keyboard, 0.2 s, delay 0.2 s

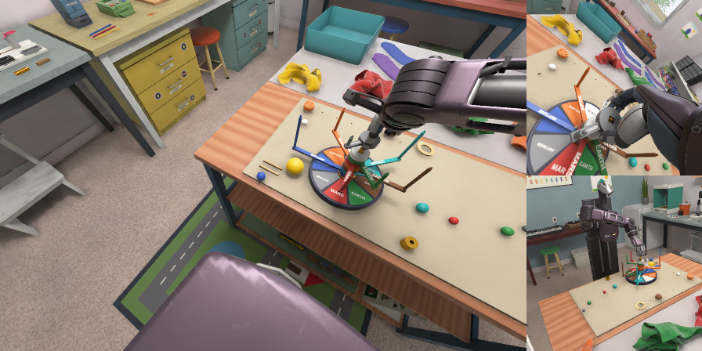R 243 334 309, -2 100 1, 60 1 80, 36, tips 12 14 104, 23 63 105, 7 63 106, -8 36 47, -18 35 43. Base. Camera 514, 0 85 53, 100 0 0

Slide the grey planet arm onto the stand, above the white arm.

> f10 s1 x15
